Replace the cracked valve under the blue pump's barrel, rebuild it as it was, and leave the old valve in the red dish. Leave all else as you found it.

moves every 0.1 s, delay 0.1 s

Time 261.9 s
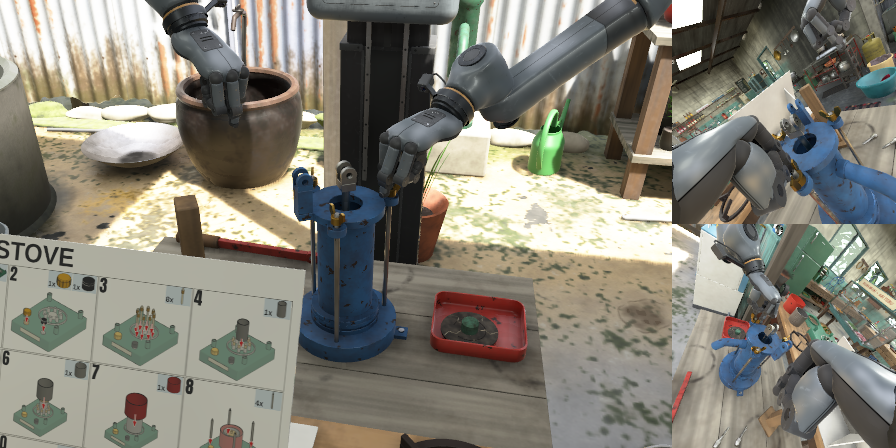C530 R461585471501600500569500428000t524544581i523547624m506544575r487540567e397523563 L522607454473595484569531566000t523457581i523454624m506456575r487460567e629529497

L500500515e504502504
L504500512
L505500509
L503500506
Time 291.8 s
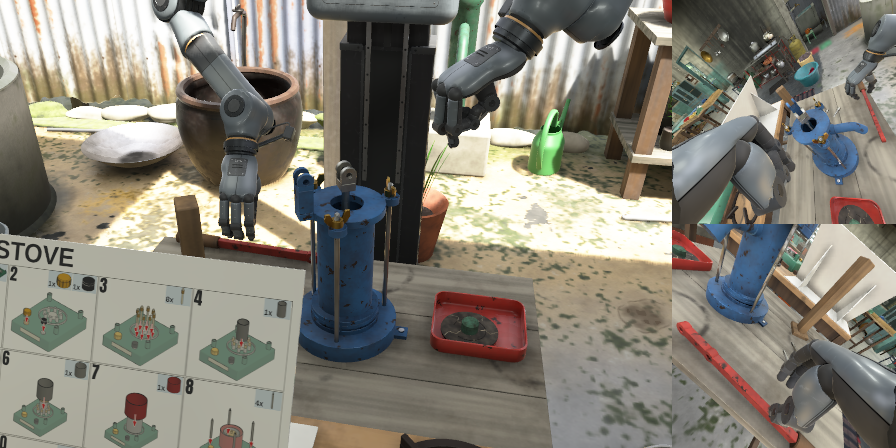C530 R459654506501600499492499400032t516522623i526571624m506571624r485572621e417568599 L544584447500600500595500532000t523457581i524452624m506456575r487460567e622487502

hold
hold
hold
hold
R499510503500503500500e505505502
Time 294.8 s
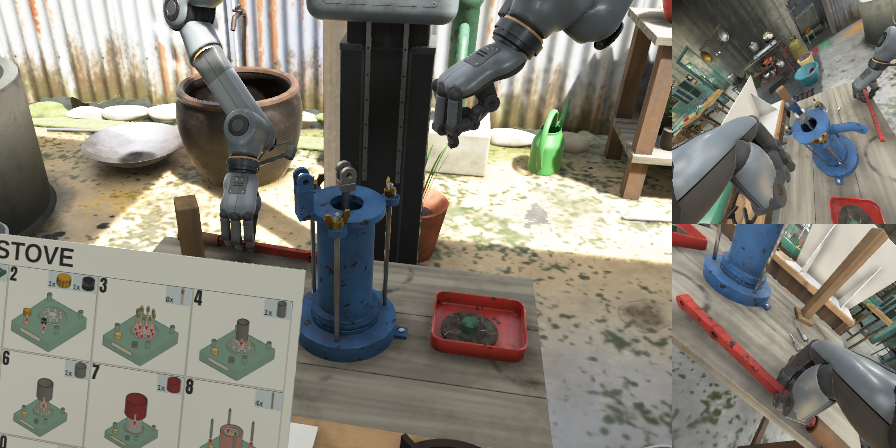C530 R458664509500600500486500401006t517536622i525560624m506558624r487555621e422573601 L544584447500600500595500532000t523457581i524452624m506456575r487460567e622487502

R498476495
R496466491500497500500
R493460487500493500500
R492457482500490500500e470468480
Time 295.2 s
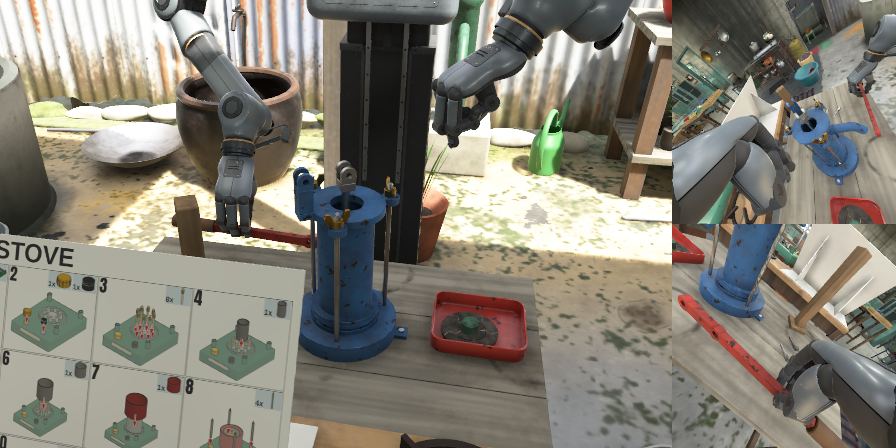C530 R457652506500600500489500401006t517536622i525560624m506557624r487555621e417568600 L544584447500600500595500532000t523457581i524452624m506456575r487460567e622487502

R490456478500487500500e468461473
R489456474500486500500e471459470
R490456471500487500500e476459470
R492457470500488500500e481459469
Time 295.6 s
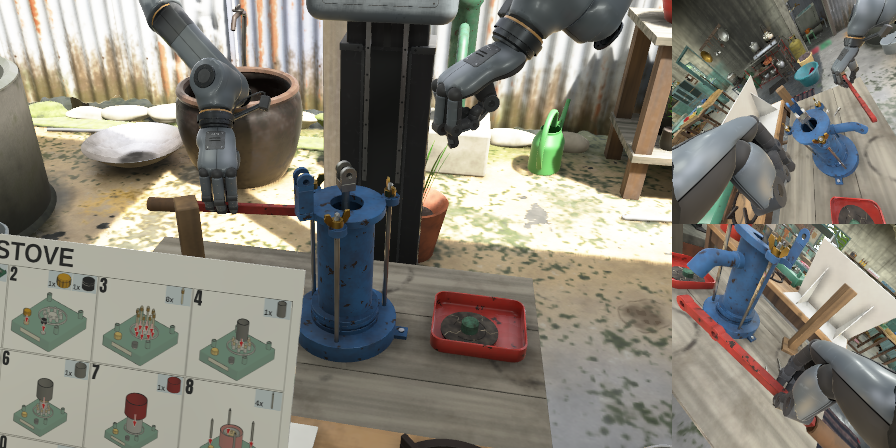C530 R452634496500600500508500400006t517536622i525560624m506557624r487555621e404552590 L544584447500600500595500532000t523457581i524452624m506456575r487460567e622487502

R494458469500488500500e486461469
R496459466499489500500e491468470
R499460464499491500500e495477471
R502462463500493500500e497486473
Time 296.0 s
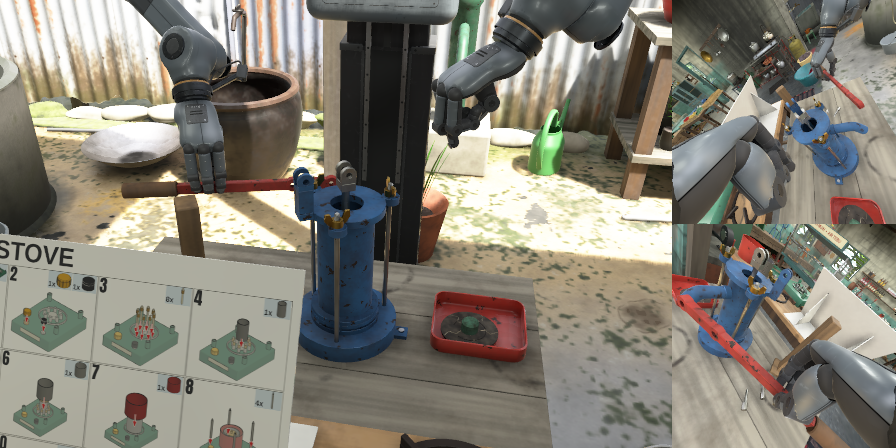C530 R450616481501600500525499403006t517536622i525560624m506557624r487555621e398536577 L544584447500600500595500532000t523457581i524452624m506456575r487460567e622487502

R505465462500494501500e499495472
R508465460500495501500
R509466460500496500500
R510467459499496500500
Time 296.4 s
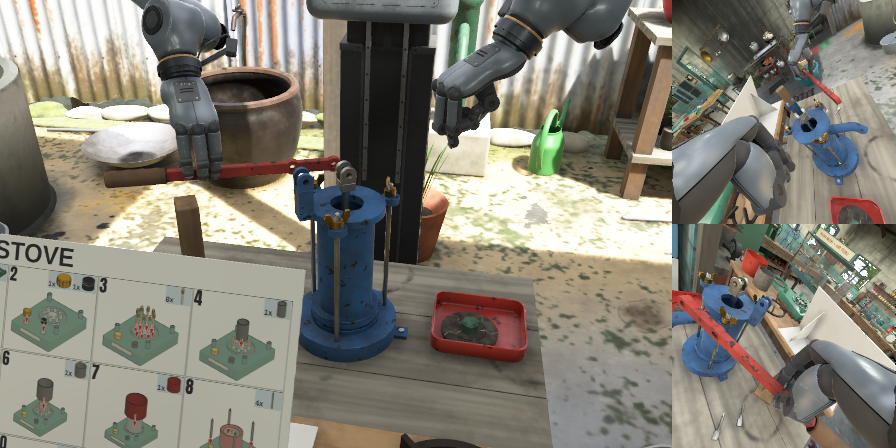C530 R452601464500600500533500406006t517536622i525560624m506557624r487555621e397534564 L544584447500600500595500532000t523457581i524452624m506456575r487460567e622486501

R511467459499496500500
R510470461499496500500
R509473463499496500500
R508482469500496500500
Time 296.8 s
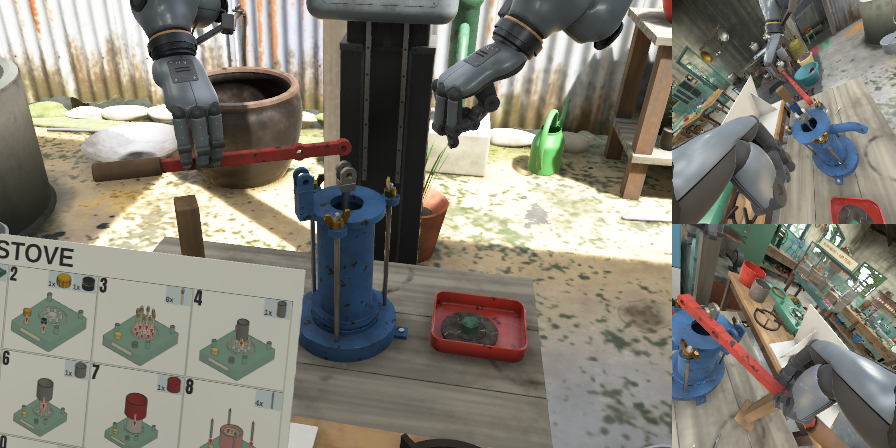C530 R456588447500600500539500408006t517536622i525560624m506557624r487555621e400537549 L544584447500600500595500532000t523457581i524452624m506456575r487460567e622486501

R507489475500497500500
R505496483
R503501489t503530486r501493497
R501504495
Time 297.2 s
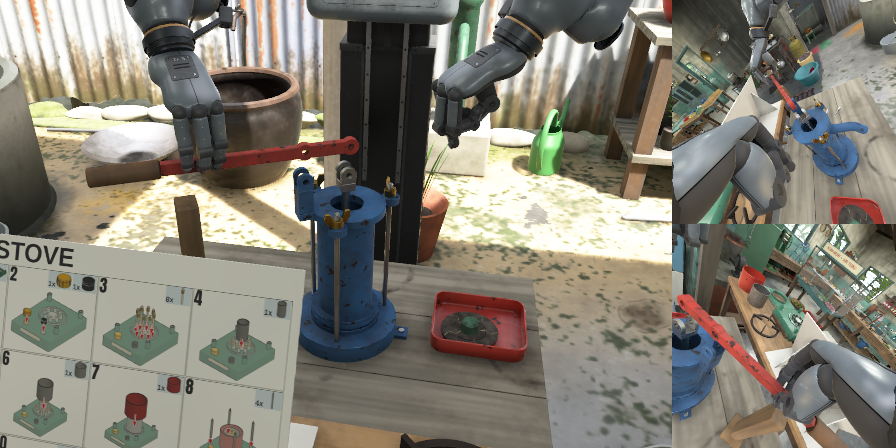C530 R459585437501600501542500409006t517536622i525560624m506557624r487555621e404539538 L544584447500600500595500532000t523457581i524452624m506456575r487460567e622486501

R500505499
R501503501499500500500
hold
hold
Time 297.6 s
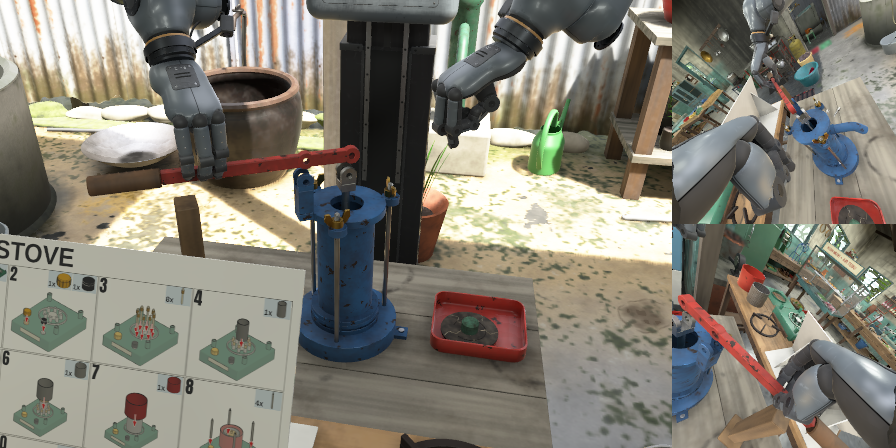C530 R459587436501600500542500409006t517536622i525560624m506557624r487554621e405540537 L544584447500600500595500532000t523457581i524452624m506456575r487460567e622486501

hold
R500498500
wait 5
R500497501
hold
hold
